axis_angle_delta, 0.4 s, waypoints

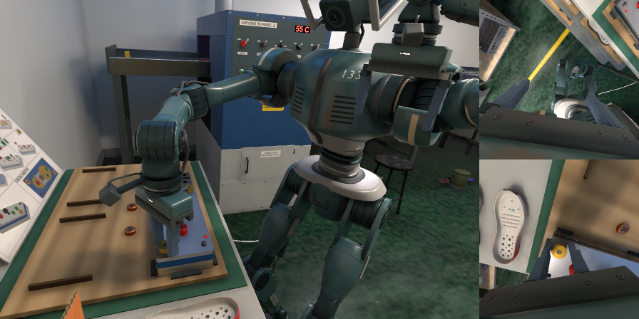R 564 -32 80, 0 0 -100, 8 -100 0, 36. L 215 193 334, 0 0 -100, 0 -100 0, 110. Base. Camera 772 347 444, -66 -63 -40, -71 70 6

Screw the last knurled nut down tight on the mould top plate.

right position: 0.0 0.0 0.0; rotation: 0.00 0.00 1.00 7.9; gripper: 1.4
left position: 0.0 0.0 0.0
base: 0.0 0.0 0.0
